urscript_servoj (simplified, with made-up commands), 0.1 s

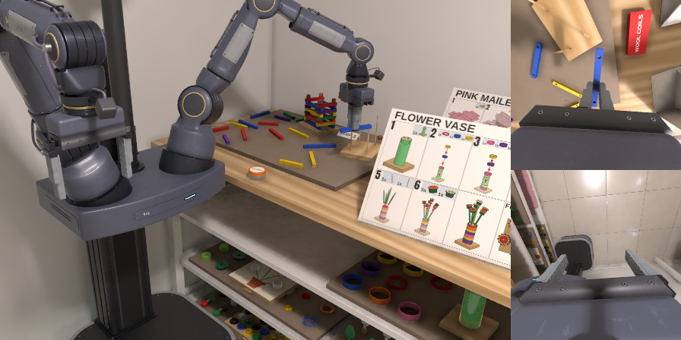R joints 4 10 2 88 -21 82 0, 428 -318 1089, 0 0 -100, 0 -100 0, 110. L joints 30 18 -21 83 -7 65 26, 347 564 971, 0 0 -100, 95 -31 0, 11. Torso joints 494. Base. Camera 1147 -650 1426, -65 65 -39, 70 71 0
right: servoj([0.0742, 0.1716, 0.0290, 1.5342, -0.3586, 1.4293, 0.0044])
right: rq_move(0)
left: servoj([0.5201, 0.3146, -0.3605, 1.4573, -0.1286, 1.1281, 0.4483])
left: rq_move(229)
set_torso([0.494])
set_base([0.000, 0.000, 0.0000])

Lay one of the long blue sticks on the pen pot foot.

left: servoj([0.5428, 0.3348, -0.3927, 1.3108, -0.0912, 1.2470, 0.5428])
left: rq_move(233)
